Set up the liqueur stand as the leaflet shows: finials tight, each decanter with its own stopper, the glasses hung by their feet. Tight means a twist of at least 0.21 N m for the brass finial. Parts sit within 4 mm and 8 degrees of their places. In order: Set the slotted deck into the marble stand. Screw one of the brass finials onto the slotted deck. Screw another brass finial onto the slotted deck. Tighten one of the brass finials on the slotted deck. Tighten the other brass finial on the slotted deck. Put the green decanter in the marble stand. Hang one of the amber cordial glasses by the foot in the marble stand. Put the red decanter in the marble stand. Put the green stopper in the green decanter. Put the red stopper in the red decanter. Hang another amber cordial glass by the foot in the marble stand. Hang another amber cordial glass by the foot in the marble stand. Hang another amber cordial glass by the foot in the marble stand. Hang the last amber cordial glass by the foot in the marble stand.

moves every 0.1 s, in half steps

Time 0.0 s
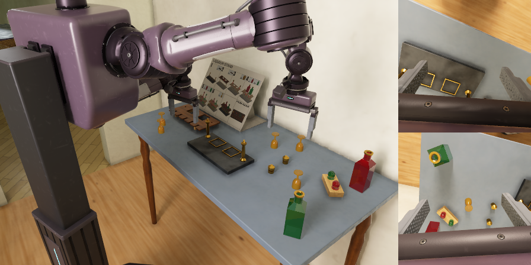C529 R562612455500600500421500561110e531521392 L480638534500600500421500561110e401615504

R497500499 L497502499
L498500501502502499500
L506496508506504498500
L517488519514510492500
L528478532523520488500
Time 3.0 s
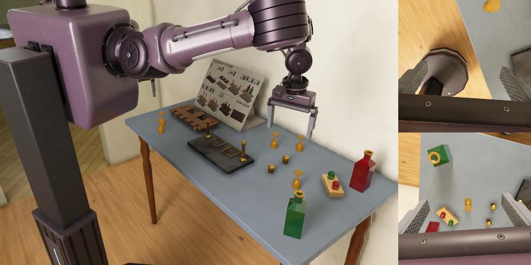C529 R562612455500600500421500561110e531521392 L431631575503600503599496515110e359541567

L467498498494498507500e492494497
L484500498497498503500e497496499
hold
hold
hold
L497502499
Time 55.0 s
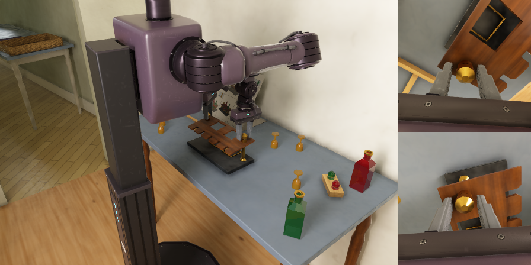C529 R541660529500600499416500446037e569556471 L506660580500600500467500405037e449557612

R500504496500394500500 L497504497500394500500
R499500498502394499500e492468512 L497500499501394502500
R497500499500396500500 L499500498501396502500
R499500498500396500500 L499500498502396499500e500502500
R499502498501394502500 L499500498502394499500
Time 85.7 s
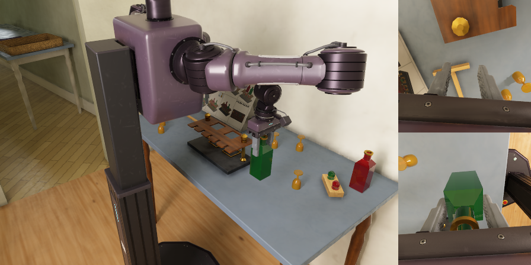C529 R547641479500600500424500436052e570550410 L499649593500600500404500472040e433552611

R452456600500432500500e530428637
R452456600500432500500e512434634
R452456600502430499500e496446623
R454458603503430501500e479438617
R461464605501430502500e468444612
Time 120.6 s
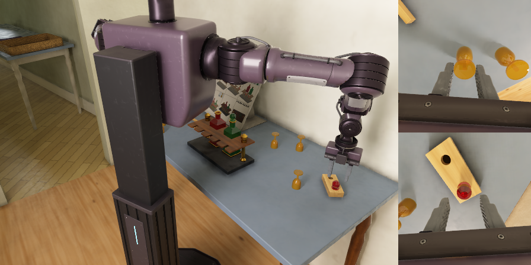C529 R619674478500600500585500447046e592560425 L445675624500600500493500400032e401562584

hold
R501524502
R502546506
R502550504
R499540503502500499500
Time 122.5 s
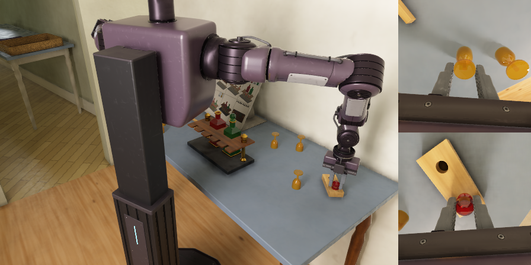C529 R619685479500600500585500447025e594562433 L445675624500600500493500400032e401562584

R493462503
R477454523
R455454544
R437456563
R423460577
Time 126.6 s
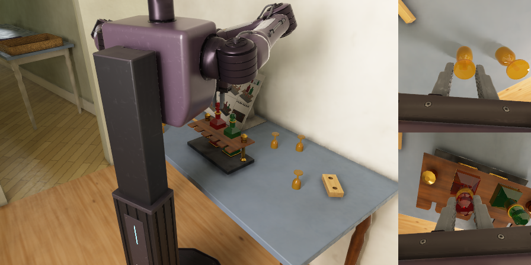C529 R516641565500600500585500447025e562543515 L445675624500600500493500400032e401562584

R501512497
R499512498
R499512498
R499512498
R501512497
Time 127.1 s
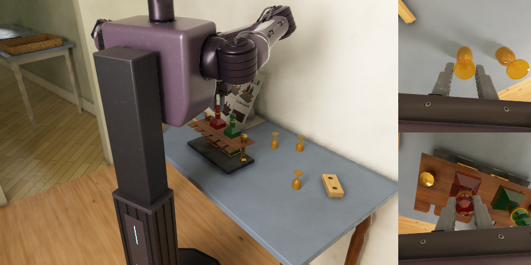C529 R516644565500600500585500447025e562545516 L445675624500600500493500400032e401562584

R501510497
hold
hold
R499502498500500500515
hold
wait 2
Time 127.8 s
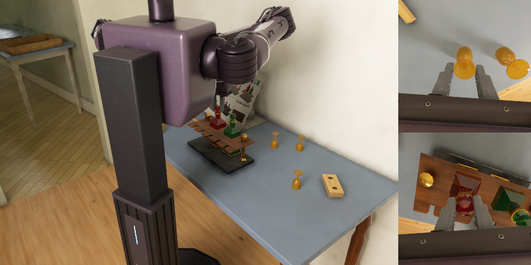C529 R516645565500600500585500447033e562545516 L445675624500600500493500400032e401562584

R501502497
hold
R501490497 L501490497
R501468497 L500470496
R516452496500498500500 L508444488500496500500
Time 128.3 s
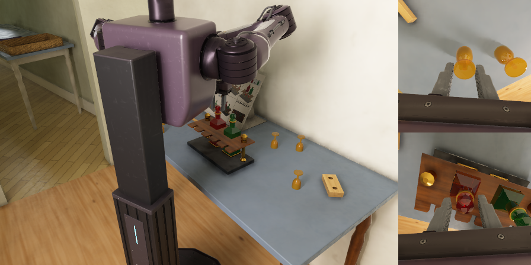C529 R516642565500600500585500447040e562544515 L445672624500600500493500400032e399561583

R544448491500494500500 L518426471500492500500
R576468484500488500503 L535428449500486500500
R601504482501484502500e550486453 L553442429500478500500
R612532482501482502505 L564460413499474503500
R614542483500482500500 L565474406499472503500
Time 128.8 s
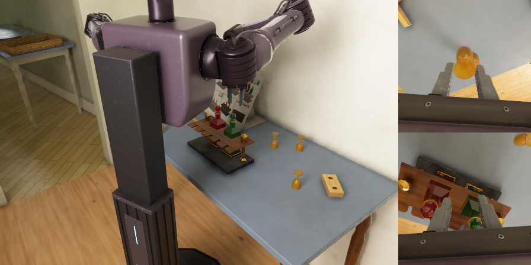C529 R538638562500600500591501457040e574539504 L456655609500600500510500400032e395556582

R612544482500482500506 L558484400500470500500
R612542482502482499500e519508479 L550490395499470498500e523498510
R612540482501482497500e526512470 L532498389498472501500
R612540482502480499500e530528468 L511506385500472500500
R613544481500480500504e530542468 L507518387500472500500
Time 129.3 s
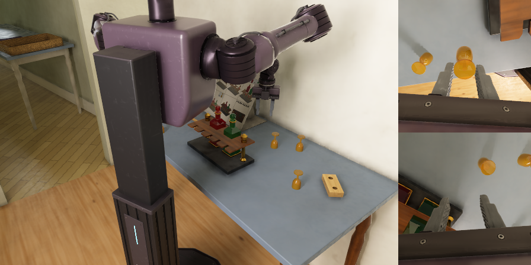C529 R569649558500600500597500474046e583543495 L468653580499600500536501407032e400556584

R612542482500482500500e525546472 L521530394498474501500
R612542482502482499500e519542477 L540536414498476501500
R612544484502482499500e512542487 L558534442500480500500
R602544484499484498503e503542501 L556528464500484500500
R587546486499486498500e495544509 L544520480499490498500
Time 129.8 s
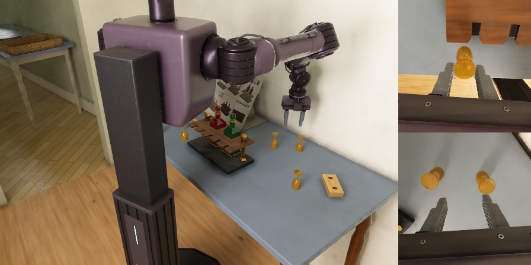C529 R597660555499600500599501490053e588555490 L478660561499600500554500416032e419563588

R558544489502488499500e495538509 L524512490499494498500
R526536496502494499500e493530509 L507504497
R506524500
R497512499
hold
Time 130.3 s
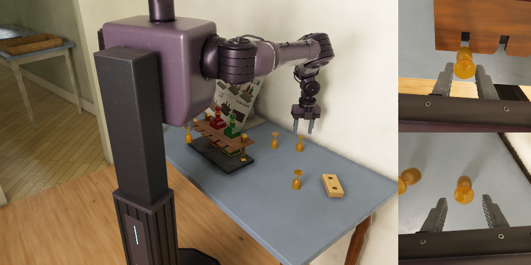C529 R608669553500600500600500496053e586562492 L483662559500600499557500418032e422564588

hold
hold
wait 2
R498500501
hold
R497500499
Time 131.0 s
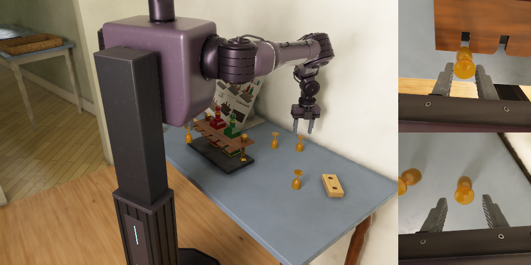C529 R608669553500600500600500496053e586562492 L483662559500600499557500418032e422564588

hold
hold
R497514499 L513502510502500499500
R498526501 L526504522
R498528501 L532504526
R500520500499500498460 L533502521
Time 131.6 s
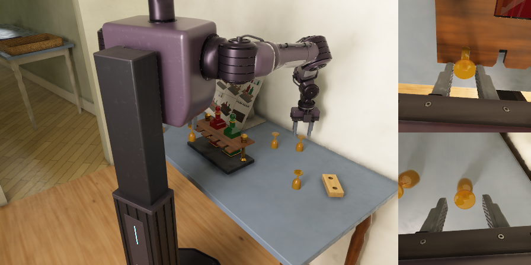C529 R608674554500600500600500496053e585565494 L487663563500600500557500418032e426564588

R499512498499500498460 L527504517
R499504498500500500460 L518506512502500499510
L509506507500500500509
R497500499500500500461 L503504501
hold
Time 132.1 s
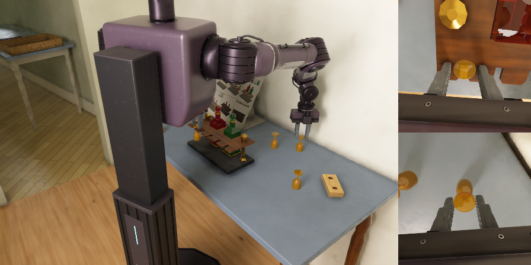C529 R608675554500600500600500496032e584566494 L492664566500600500557500418042e429565588

hold
hold
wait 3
R489484494500502500500 L493482503
R476470484500506500500 L483466511502500499503
R451468466500514500500 L460474529
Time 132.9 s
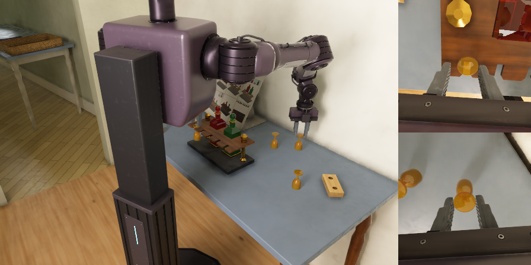C529 R606672552500600500600500494032e587563491 L491660567500600500557500418041e426563588

R425476449500522500500 L434490551500500500505
R407482441500526500500 L418502564
R399486438500528500500 L410510570
R398490436500528500500e517494452 L409514572e415490477
R400490435499528503500e512496461 L412514571500500500505e425488475
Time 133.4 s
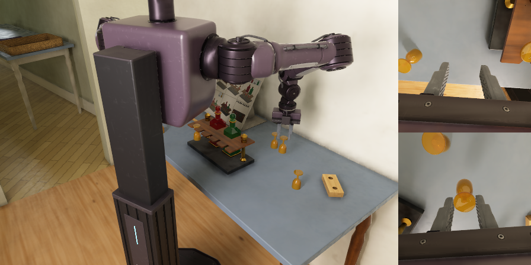C529 R581666537501600500595499470032e594559474 L469660585500600500557500418046e402560584

R399490433499528503500e508504466 L412516571
R398492432498530501500e506508474 L412520569
R399492433500530500500e503506486 L423524560
R400490435500528500500 L439528547
R400490435498528501500 L465530530
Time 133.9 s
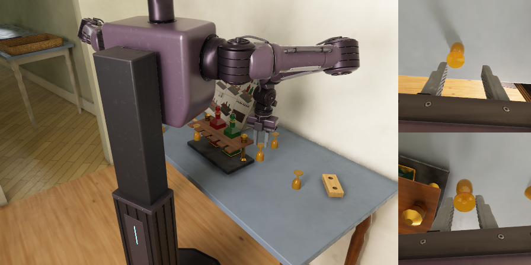C529 R554663518501600500584499445032e596561468 L447666602500600500557500418051e388560578

R400492435499528503500 L485530511
R400492435501530502500 L498518501
R398490442500530500500e485518558
R396490467500528500500e463514600
R399492501498528501500e445504624
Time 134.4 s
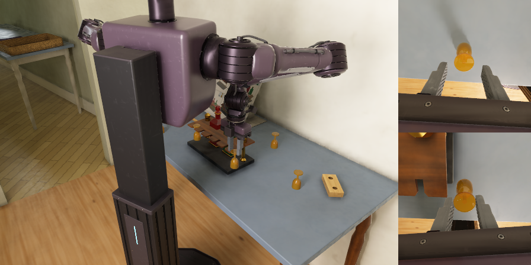C529 R526660504500600501566500424032e591566482 L445669603500600500557500418051e389561578

R425498537498520501500e441494609
R454506562500510500500e447478582
R476516551e467482550
R490520528501502502500
R497514510501502502500
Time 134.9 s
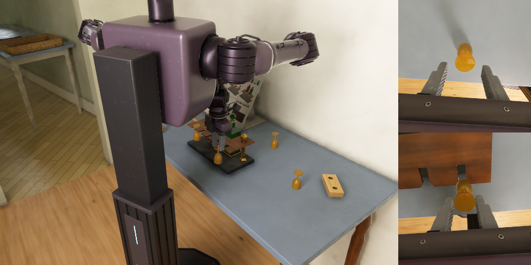C529 R513662515500600500558500418032e579563502 L445670604500600500557500418051e389561578

hold
L499502498
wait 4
R501502497
hold
hold
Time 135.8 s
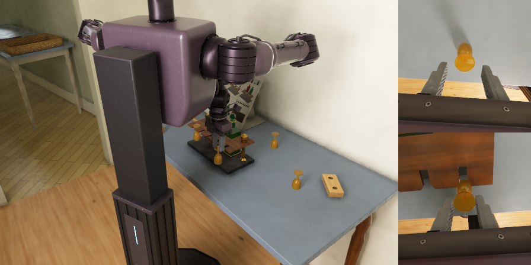C529 R513663515500600500557500418032e579564502 L445670604500600500557500418051e389561578

R515502505 L502512499
R529502514 L504522498
R534502520 L504524498
R534502520 L502520499499500498460
R527504517 L500512500501500497460
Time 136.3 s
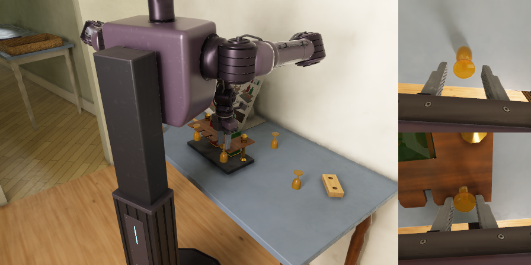C529 R520663520500600500557500418032e583562497 L446674604500600500557500418051e391563579

R520506511500500500510 L499504498502500499460
R510506504500500500509
L501500497500500500460
hold
hold
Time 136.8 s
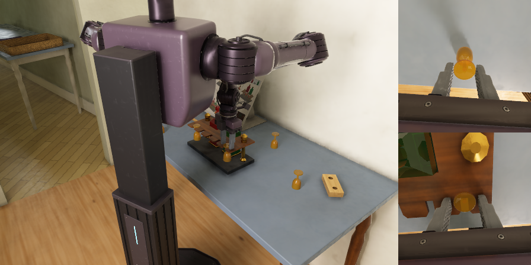C529 R523664521500600499557500418041e584562496 L446675604500600500557500418033e390563579

hold
hold
hold
R506484493 L505484485
R517468489502500499503 L511468469
R543474474 L524468436
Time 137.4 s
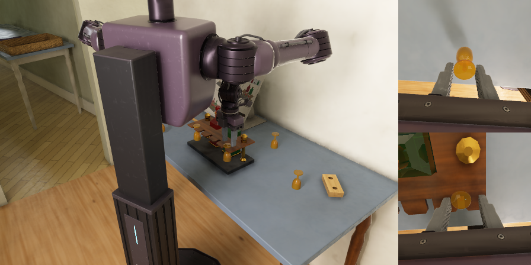C529 R526659520500600500557500418041e586560493 L448670600501600500557500418033e389562578

R571488458500500500504e545476419 L537476407
R591500448e545476395 L549482389
R598506444e540486377 L557486386
R600510444 L565490391
R598512444500500500504e516512359 L574490396e591508536
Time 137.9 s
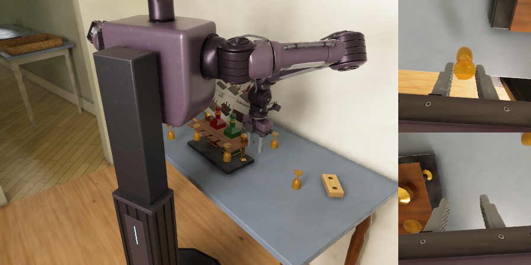C529 R549659507500600500557500418045e597555463 L461666573501600501557500418033e396563582

R600512444e502516363 L585490407498500501500e612510536
R599514442e488512375 L589488418
R598516444e480510389 L586490426
R596516445499500498503e475510408 L578492438
R584520452 L558494457
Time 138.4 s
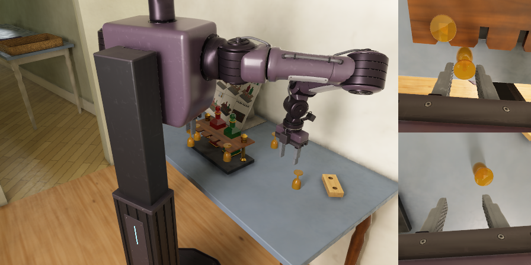C529 R577663493500600500557500418052e593559430 L485663551500600500557500418033e428566588

R565526463 L536498472e554500495
R537530478 L516500487e529494497
R513528490 Le510494498
R501516497
R498506501
